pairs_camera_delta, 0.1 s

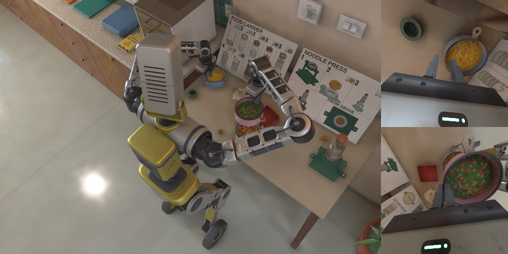R 289 -113 1303, 13 55 82, -71 63 -31, 4. L 97 -275 1670, 14 55 83, 63 -69 35, 29. Base. Camera 1341, -14 -54 -83

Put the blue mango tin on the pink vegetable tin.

R: position x=+0 y=+0 z=-2 rotation rx=-0.1 ry=-0.2 rz=+0.2 grip=-4 | L: position x=+3 y=+3 z=+6 rotation rx=+0.4 ry=+0.2 rz=-0.2 | base forward=+0 left=+0 turn_left=+0.0
